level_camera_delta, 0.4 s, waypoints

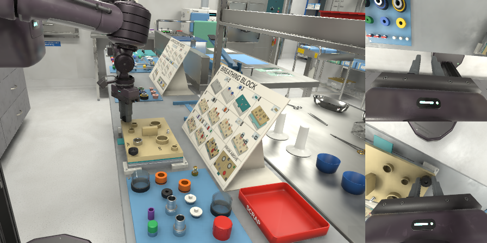R -192 403 929, 0 100 0, -73 0 68, 26. L -271 300 1197, 0 100 0, 28 0 -96, 27. Base. Camera 1321, 2 40 92, 100 -6 0

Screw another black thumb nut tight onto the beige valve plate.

R500501500500499500515 L500500500 B500500500
